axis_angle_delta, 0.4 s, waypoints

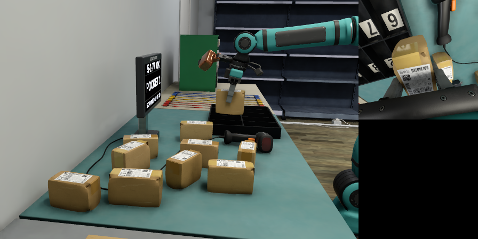R 560 143 983, 20 7 -98, -28 96 1, 56. Camera 143 1335 1219, 46 -85 -26, -88 -48 2

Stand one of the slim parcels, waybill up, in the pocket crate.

position: 6.6 -15.4 0.1; rotation: -0.29 -0.11 0.95 2.6; gripper: 5.3
